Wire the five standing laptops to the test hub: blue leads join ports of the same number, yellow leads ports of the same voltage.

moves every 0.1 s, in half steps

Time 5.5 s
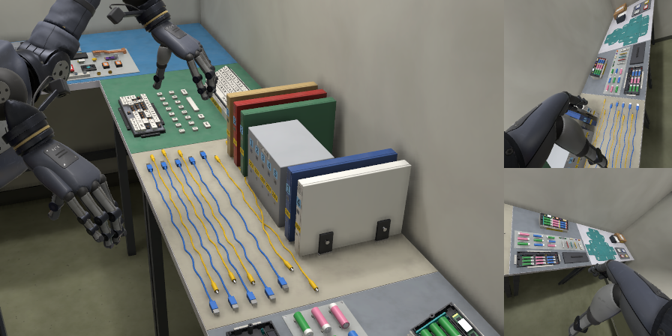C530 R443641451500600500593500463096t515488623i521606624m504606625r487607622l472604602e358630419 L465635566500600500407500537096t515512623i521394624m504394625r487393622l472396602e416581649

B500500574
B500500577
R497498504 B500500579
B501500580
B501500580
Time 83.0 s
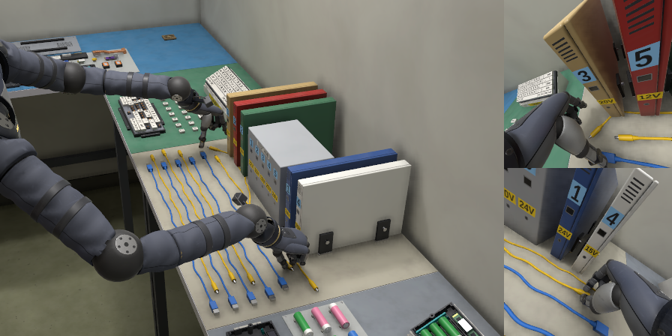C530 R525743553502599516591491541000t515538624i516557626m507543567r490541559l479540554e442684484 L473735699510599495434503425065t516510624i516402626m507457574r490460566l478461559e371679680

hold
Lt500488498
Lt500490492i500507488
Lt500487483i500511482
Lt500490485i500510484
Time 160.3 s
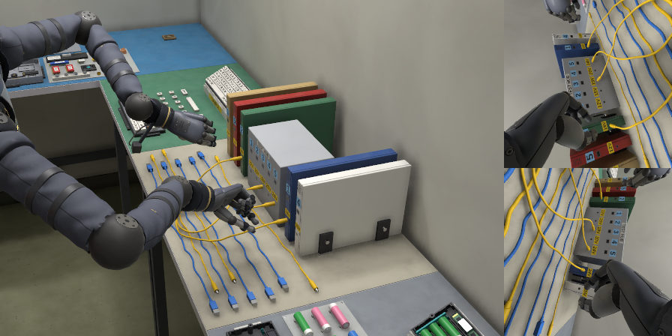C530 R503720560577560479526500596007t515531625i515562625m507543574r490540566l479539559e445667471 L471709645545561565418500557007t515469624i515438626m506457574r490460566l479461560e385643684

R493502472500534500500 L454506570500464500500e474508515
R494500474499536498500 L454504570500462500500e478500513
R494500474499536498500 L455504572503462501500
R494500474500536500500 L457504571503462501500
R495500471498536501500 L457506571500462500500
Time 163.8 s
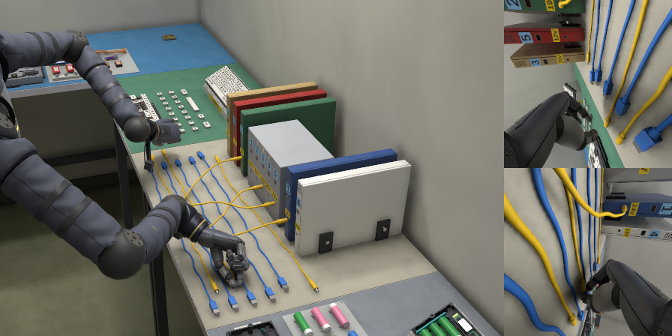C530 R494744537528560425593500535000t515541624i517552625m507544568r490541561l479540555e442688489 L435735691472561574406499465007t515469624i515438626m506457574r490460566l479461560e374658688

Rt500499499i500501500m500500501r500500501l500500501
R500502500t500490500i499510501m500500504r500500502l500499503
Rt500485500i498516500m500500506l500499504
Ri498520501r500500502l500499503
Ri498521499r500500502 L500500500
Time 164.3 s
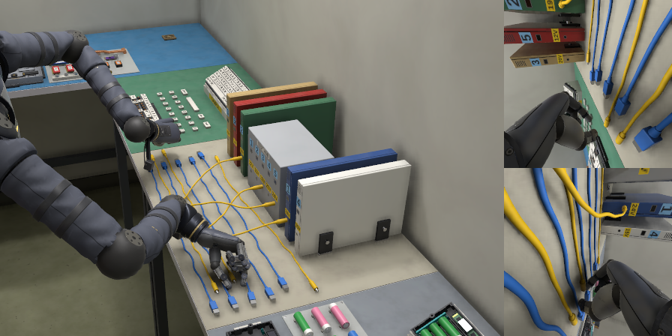C530 R494744537528560425593500535013t514527624i515565626m507543574r490541563l478539559e442688489 L435735690472561574406500465007t515469624i515438626m506457574r490460566l479461560e374658688

Ri499513497r500500502l501500501
R500500500r500500502
Ri500499499
Rt501500501i501495501
Ri501494502
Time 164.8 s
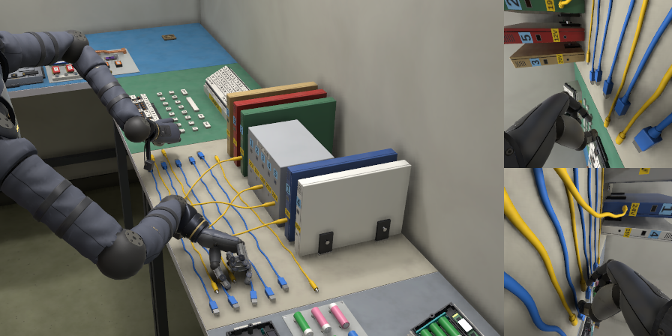C530 R494744537528560425593500535017t515525624i515571625m507543574r490541566l479539559e441688489 L435735690472561574406499465007t515469624i515438626m506457574r490460566l479461560e374658688

Re505494502
R499500503
R499500503t500505499i500497499
R497500504t500500499i499499500
R496500506
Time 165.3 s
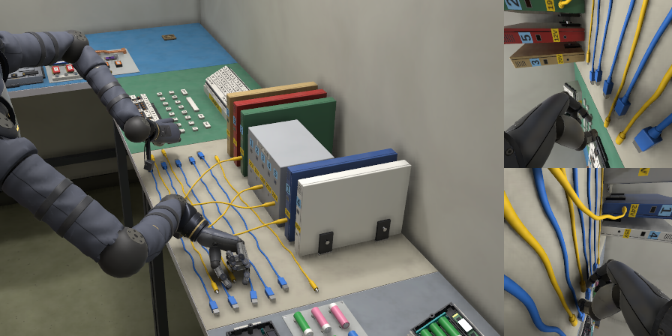C530 R494744537528560425593500535013t515528624i515568625m507543574r490541566l479539559e442687490 L435735690472561574406499465007t515469624i515438626m506457574r490460566l479461560e374658688

R496500509t500498500
hold
R499500503
hold
hold
R499500503t500503501i500496500 L500510500
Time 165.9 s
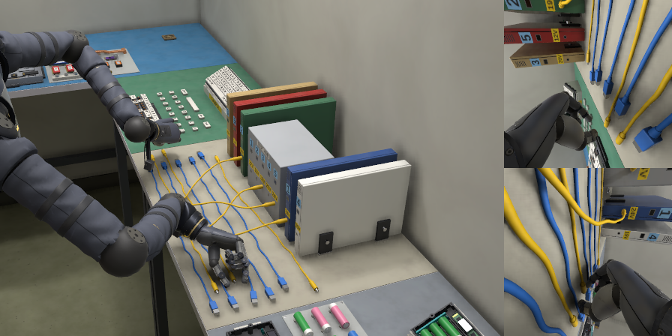C530 R493744539528560425593500535015t515526624i515568626m507543574r490541566l479539559e442688491 L435735690472561574406499465007t515469624i515438626m506457574r490460566l479461560e374658688

R498500505t501503500i501495499 L498522501502498499500
R496500511t500502500i500497500 L498532501
R495500516t500501500i500499500 L500534500
R492500520t500501500 L500528500
R492500520 L500520500
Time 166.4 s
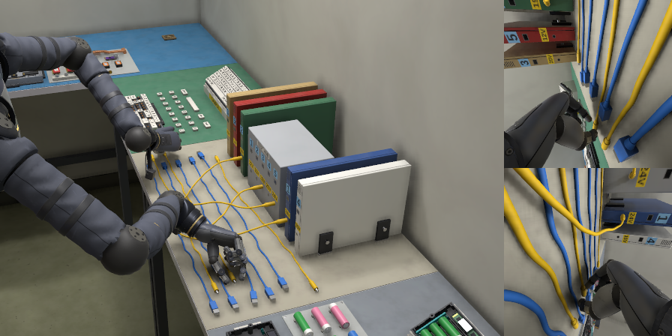C530 R492744542528560425593500536010t515529624i515565626m507543574r490541566l479539559e442689494 L434743691472560575407500464007t515469624i515438626m506457574r490460566l479461560e376662686

R493500517
R495500512 L500502500
R498500505
hold
Li500499499
hold
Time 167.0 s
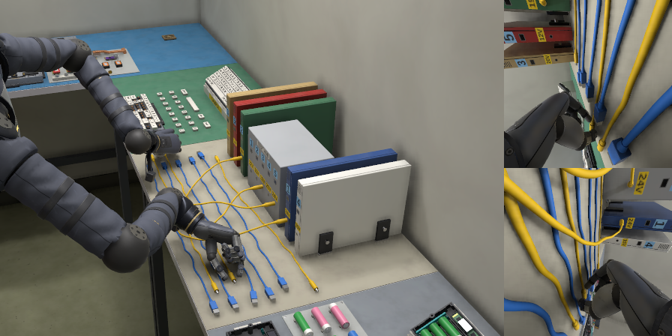C530 R491744545528560425594500535010t515529624i515565626m507543574r490541566l479539559e442689496 L434744691472560575407500464007t515469624i515438626m506457574r490460566l479461560e376663685

Rt500504500i500495500 L500502500t500496500i501506500
R500504500i501494500 L500504500t500495500i500503500
R500506500t500505500i501494500 L500506500t500494500i500504500
Rt500505500i501493499 L498508501t500497500i501507500
R497508499i501492499 Lt501501500i501506500
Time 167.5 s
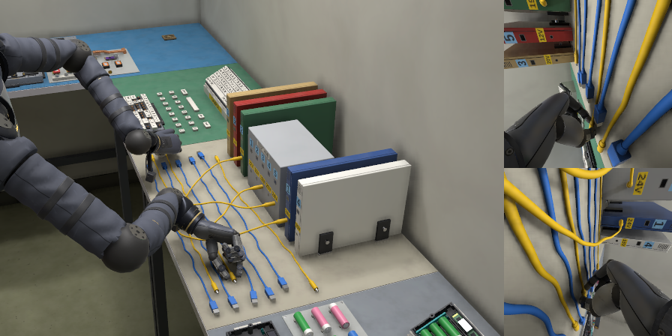C530 R491744545528560426593500536004t515534624i515562626m507543574r490541566l479539559e442689496 L435744691472560575406501465001t514464625i515440626m506457574r490460566l479461560e376664685

Rt500505500i501491499 Li501508500
Rt500499500i501491499 Lt501494499i501506498
Rt500501500 Lt501490497i502510496m500500498r500500498l500499498
Rt501505498i502490497m500500499 Lt501487496i502512495m500500497r500500497l501500497
Rt502510497i503486495m500500497r500500497l500500497 Lt501490497m500500497
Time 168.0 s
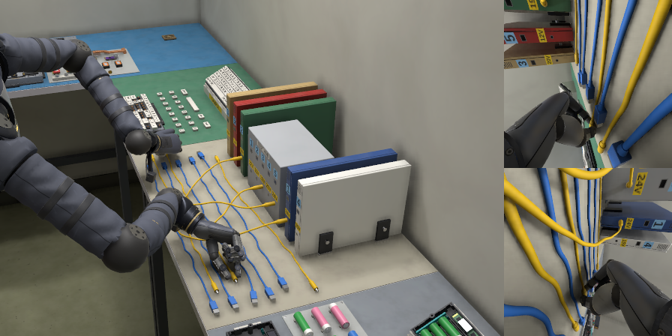C530 R491744545529560426593499536000t514536625i515559627m507543574r490541566l479539559e442690497 L435744691472560575406501465000t515463624i516442626m506457572r490460564l479461558e376664685

Rt502510497i503485495 Li502514495m500500497r500500497l501500497
Rt501509497i503484494m500500497r500500497 Lm500500497r500500497
R496506497i503484495m500500497r500500497l501501498 L496506500m500500497l500500497
R496500497m500500497l501501498 L496500500m500500497r500500497l500500498
R495490498m500500497r500500497l501501498 L495490498
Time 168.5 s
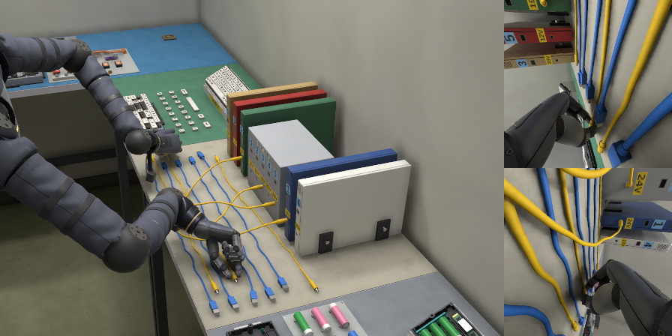C530 R491744545529560425593500536000t515538624i516559627m507544569r490541561l479540555e442689496 L435744691472560575406501465000t515463624i516442626m506456568r490460560l479461554e376663685

R492474497i502485495m500500497r500500497l500500498 L492474497t501490497i502513496m500500497r500499497l500499498
R483460493t501507498i501490496m500500497l500500498 L484460495t501493498i502509497m500500497e489472514
R459462485502502495500t501505499i500493498r500501498 L463462485502500495500t500495499i501506498m500499498l500499499
R433472478505502488500r499501500e490500467 L440472474505500488500i501507498m500499500r499499500l500499501
R415488473506500481500t501507498m500500501l500500501e480508465 L423488467507500483500m500500502r499499501
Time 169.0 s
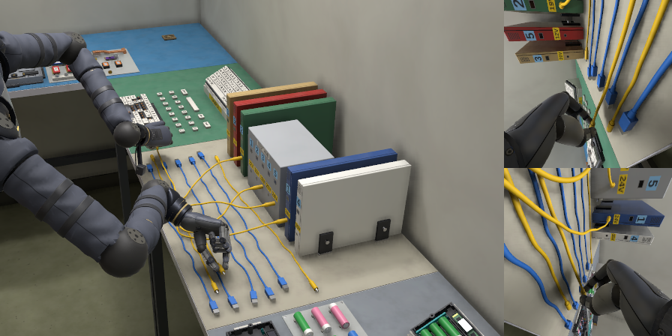C530 R483736542530561427594496535000t515536625i516557626m507544565r490541558l479540553e442688490 L427736687475560576406505465000t515464625i516443626m506456565r490459558l479460552e371659689

R411500471506500477500t501508498i502491497 L419502467509500478500t501492498i501508498
R422518474508502476500t501509498i502490497m500501500r500501500l500501500e456538475 L428520473510500475500t501491497i502509497m500500501
R443532479509502478500t501510497i502489496m500501499r500501499l500501499e445550479 L447532479509500478500t501490497i502510497m500500499r500499499l500500499
R470536488505500484500t500511496m500501498r500501498l500501498e449544488 L472536489506500486500t501491497m500499498e483548488
R491534496502500490500t500508497i501492497e460532496 L491534496504500491500t500494498i500507498m500500499
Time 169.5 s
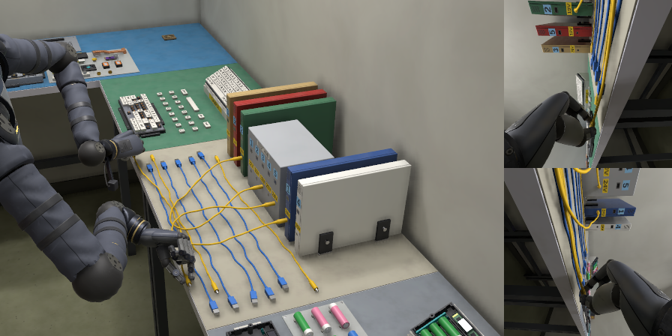C530 R465741536542559431591474534000t515537625i516557626m507545565r490542558l478541553e430697483 L411741681487558580409526466000t515464625i516443626m506456566r490458558l478459553e364668689

R500530500t500506498i501493498m500499500r500500501l501500500e472524503 L500530500m500500501r500500501l501500501
R504524503m500499502l501499501e481516503 L505524502i501507498r500501502
R505516502l501499502e486512503 L505518502t501494499m500500502
R504516500i501491497e487510500 L504516503t504493498i501508497
Rt504507499i501489497 Lt505492498i501509497m500501500
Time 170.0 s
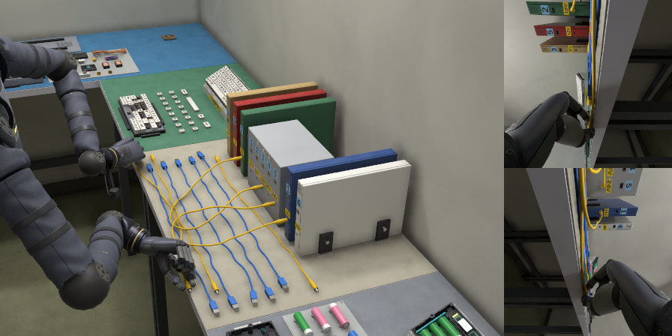C530 R465745536544558431590472533000t512537624i516558627m507544567r490542559l479541554e424702484 L412745681488557581410529467000t512463624i516442626m506456567r490458560l479459554e364672687

Rt505508498m500500499r500500499l500500499 Li502510497m500500499r500499499l500500499
R503506501t505509498i502487496m500501498 L501508502497500504500t505491498i502511497m500500497r500499498
R502496499t506510497r500501498l500501498e489504492 L500498500t506490497i502512496r500499497l500499498
R499480498499496503500t506511497i503486495m500501498r500501498e485504483 L500482500497504504500m500500497
R498462501499490503500i502487496m500500498e485500479 L499464498499510503500t505489497i502513496m500499498
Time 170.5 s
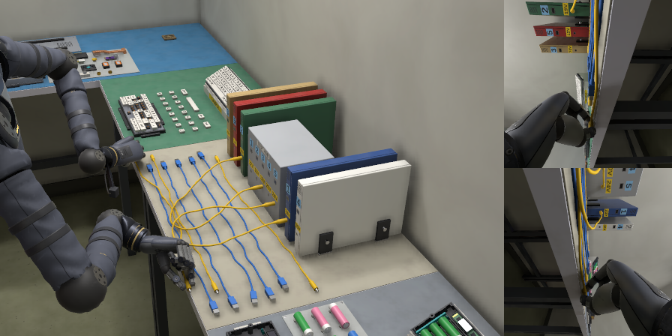C530 R466744536544558431590473535000t515536625i516557626m507545565r490543557l478541552e422703482 L412744681488558581409527467000t515464625i516443626m507456564r490457557l478459552e364671688

R503450505496482502500t501508497i501491497e487496473 L504450496502518504500t501491497i501508497l500500499e468472521
R508448512495474503500t500506498i500494498m500499501r500500501e487494470 L513446496503526505500t500494498i501506498m500500501l500500501e460470522
R513454527495468503500m500499502r500499502l501499502e501486475 L521452498503532505500m500501503r500501502l501501502
R519460538495464503500t501507498m500499503 L530462501501534506500
R521468546495464503500r500499502 L537470502502536508500m500501503r500501502l501501502
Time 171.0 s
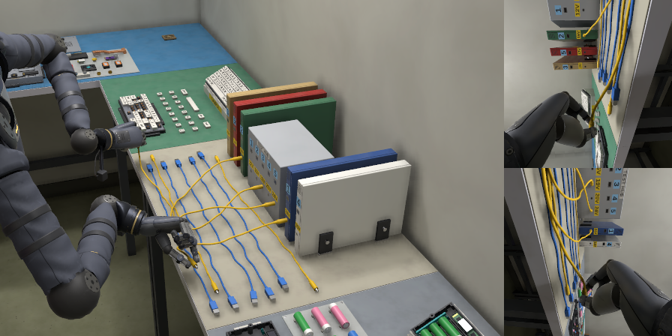C530 R469731542559557442579477557000t515536625i516557626m507544565r490542558l479541553e422700476 L417731680506556583403523491000t516464625i516443626m507456566r490458558l479459553e355661693

R520474553495464503500t501508498i501493498m500500502l500500501 L539474503503536505500t501492498i501507498
R519476555495464503500t501507498 L539476503503536505500t501491498i501508498m500500501e460474513
R519476555495464503500t501508498 L538476501501536506500t501490497i502510497m500499499r500499499l500499499
R516480563495466503500t501509498i501492498 L541478497501536506500t501490497i502511496m500499498r500499498l500499498
R513484574496466504500t501510497i501491497m500500499r500500499l500500499e532484524 L544484494503534505500t501489497i502512496m500500497
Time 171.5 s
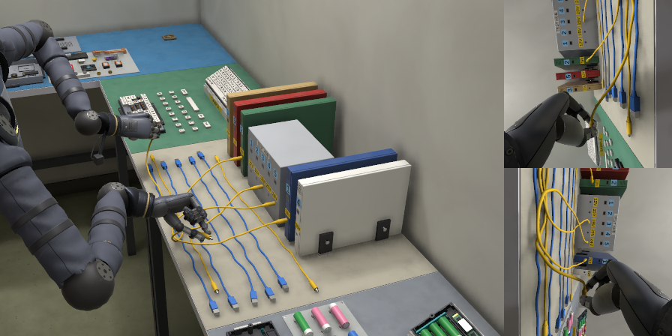C530 R475724559574555461556483581000t515536625i516558627m507544567r490541560l478541554e429695477 L429724680530555578405517525000t516464625i516443626m507455566r490458558l478459553e346653697

R510488587496466504500t502510497i502489497m500501498r500501498e534488537 L544490489503534505500t501488496m500500497r499499498l500499498
R507490595495466503500t502511496i502488496m500500497l500501498e530492547 L546492484501534506500
R503492599495466503500t502512496i502488496m500500497r500501498e529494553 L546492484501534506500t501489497i502510497
R502492597496466504500m500500498l500501498e530490555 L546492484501532506500t501493498i501507498
R502492597496466504500r499501498e530488555 L545492482501532506500t501492497i501509497m500500501l501501501
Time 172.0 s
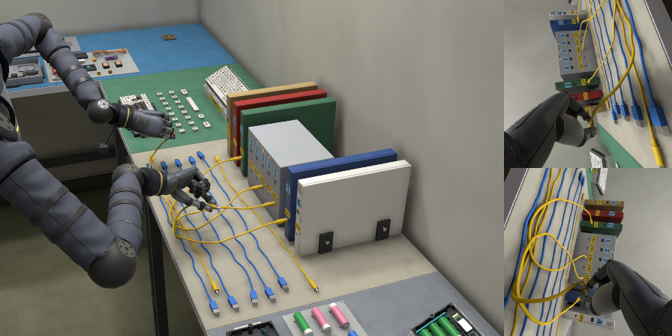C530 R476721586581557483527490596000t515536625i516557626m507544564r490543557l478542552e438692490 L442722676550556566416511554000t516464625i517443626m507455563r489457556l478458551e347648697

R505494598495468503500m500501499e529484557 L548492480503534505500t500494498i500507498m500500502r500501501
R506494597495468503500 L549492482503534505500r500501502l501501502
R508494597496466504500 L548494485501534506500m500500502r500501502
R511502593496466504500 L550502488501534506500t501492498i501508498
R518510589496466504500 L555510490501534506500t501491498i501509497
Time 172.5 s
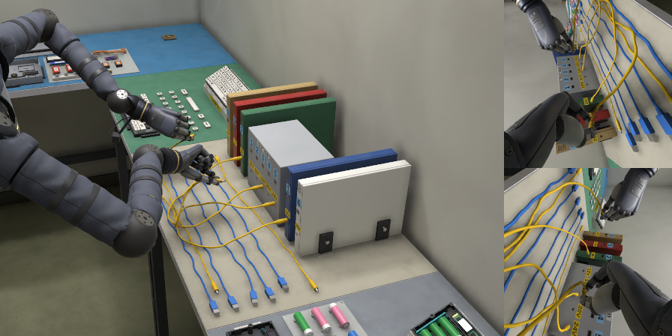C530 R478720613581559505497495600000t515536625i516557626m507545563r489543556l478542551e445687507 L456720671565558549438505578000t515464625i516443626m507456566r490458559l479459553e353646697

R524520584496464504500 L560520495503534505500t501492498i501508497
R531528579496464504500 L562526498503534505500t501491497
R535530570496470504500 L557528503501530506500t501490497i501509497m500500499r500500499
R538528557496476502500 L553528507501522506500t501489497i501510497m500500498l500500499
R538524539498486501500 L546524511502514504500t501488496i502512496r500499498l500499498
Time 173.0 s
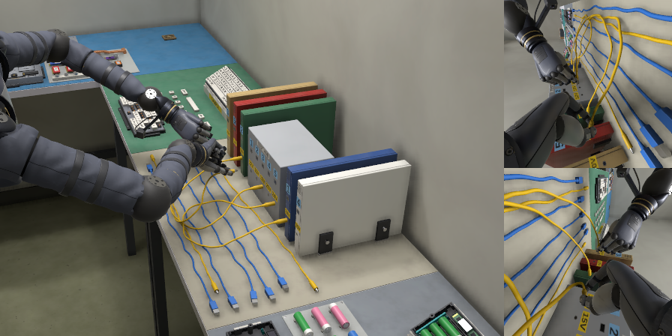C530 R486727635575562525468500595000t515536625i516557626m507545563r489543556l478542551e450677523 L473728671573562530462500592000t515464625i516443626m507455565r490458558l478459553e361661692

R537518524501492502500 L538516510t501490497i502511497m500500498r500499498
R527512513t501511497i501490497 L528510506500502500500t501493498i501507498
R518506504500500500500t501508498i501493498r500500501l501500501 L519506502t501494498i501506498m500500501r500500501l501501501
Rt501506498i501494498m500499502r500499502l501499502 L507504501i501507498m500501502r500501502l501501502
R502500499t501507498m499499503r500499503 Lm500501503r500501503
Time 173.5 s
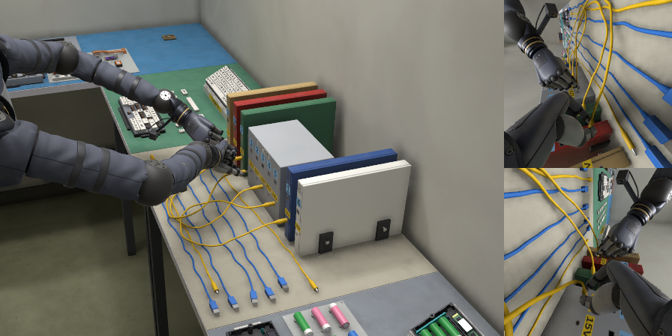C530 R493730639573562528465500594000t515536625i516557627m507545563r490543557l478542552e451673530 L480731672573562528465500594000t515464625i516442626m507456565r490458558l479459552e366667688

Rm499499503l501499502 L500498500l500500502
Rm500500503r500499502
hold
hold
R504502504501502497500t501510497i501490497 L506500504499508498500t501491497i502510496
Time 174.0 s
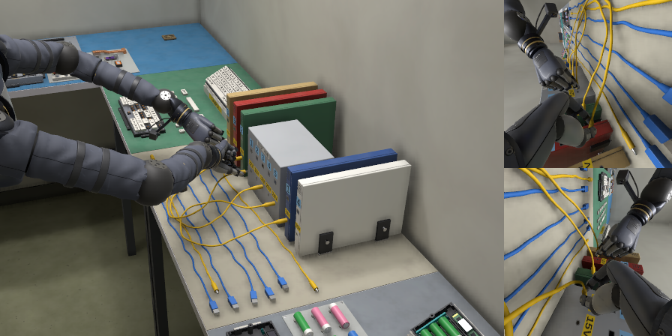C530 R493730639574562528465500594000t515536625i516558626m507544568r490541560l479541554e451673530 L480731672574562527465500594000t515464624i516442626m507456567r490458560l478459554e366667688

R510504506502506495500t501511497m500500498r500501498l500500499 L512498505501514497500t501490497i502511496m500499499r500500498l501500499
R512502505i502490497m500500497l500501498 L510500506m500499498l500499498
R511500504r500501497 L511500504i501510497m500500497r500499497
R508498503i502489497m500500497 L508500503500502500500m500500497l500499498
R509500500502496499500 L509498504500504500500
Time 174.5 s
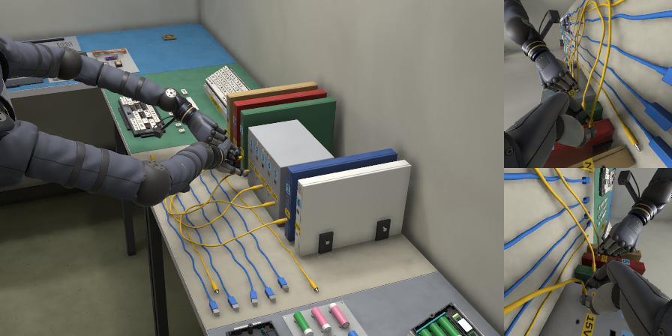C530 R496731640575560527467499594000t515537625i516558627m507545564r490542557l478541552e449675532 L483731673576561523472500596000t516464624i516443626m507456564r490457557l478458552e368670686

R513500500502494499500 L510498506500504500500
R518500500500494500500t501512496i501487496l500500499 L512500505500506500500t500488496i502512496
Rt501514495i502486495r500501499 L512502505t500486495i502514495r500500499
Rt501516494i503484494 Lt500484495i503516494
Rt501518493i503482493 Lt500483494i503518493
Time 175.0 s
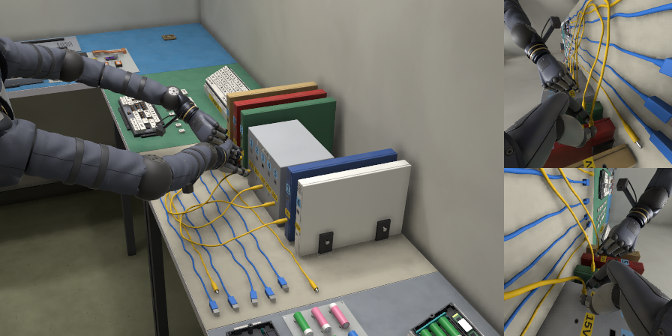C530 R497730640574560530464499593000t516537624i517557627m507545563r490543556l478541551e450672533 L484731674577561520475500597000t516463624i516443626m507455563r490457556l478458551e370671685

R511502499t501520492i503481492 Lt500481493i503520492
R511502499499500498500t501523491i503477490 L509500504500500500500t500477491i504523490
R513504498499494498500t502526489i505474488 L513502507500504500500t501475489i505526488
R519504497500488500500t502526488i504473487 L516502510500508500500t501474489i505527487r500499500
R523504497500488500500 L519502511500508500500
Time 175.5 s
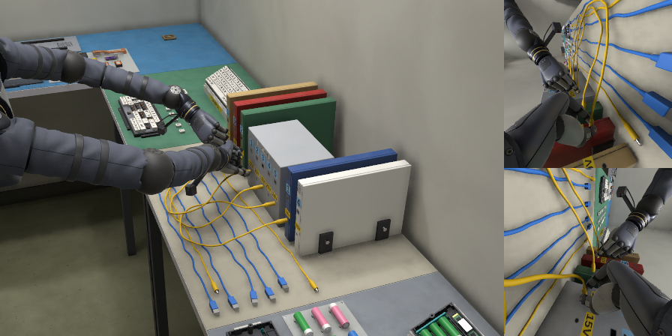C530 R497730640573560534458499591000t516538624i516557626m507545563r490543556l478541551e452669534 L484731674577562517479500598000t517462624i517443626m507455563r490457556l478458551e371671684

R529502499500492500500 L521502512499508498500
R529504499500494500500 L523502511499506498500
R528502497499496498500 L522502509502504499500
R529502499499498498500 L523502511502504499500
R531502500t500524489 L523502511
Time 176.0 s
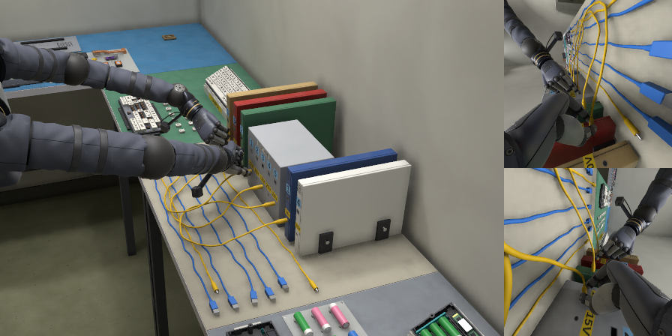C530 R498731640571559539453499588000t518539623i516558626m507545563r490543556l478541551e453663537 L485731675578561512485500599000t518461624i517442626m507455563r490457556l478458551e375672681

R530502498500500500500
Rt501523490i506471487
R529504499
hold
Rt498517493i504477491 Lt500482493i503522491
R518506500t499506498i501492498 L516502505t500494498i501508498
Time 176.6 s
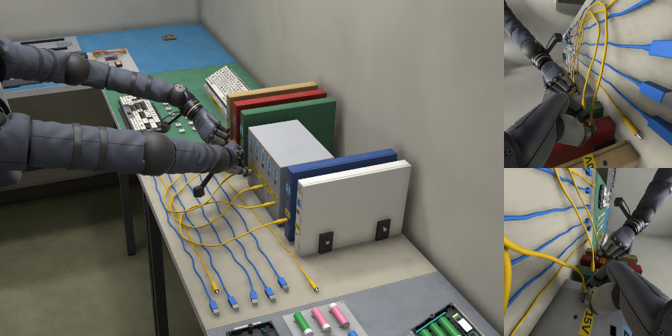C530 R499730640570560539452499588000t520540623i516559627m507545563r490543556l478541551e453661538 L485731675578561512485500599000t518461624i517442626m507455563r490457556l478458551e375672681

R509502500t500499500i499500500 L508502503t500501500i501499500
R504502498t499497500i499501499 L503502501t499502500i501498500
R499500498t499496500i499502499 L496500497500500500500t499504500i500497499
R493494499t499495500i499503499 L489494496t499504500i499496500
R487488496t498496501i499503499m500501503r500498503l501499504 L487488496t498506500i499496499m500499503r500502503l501502502
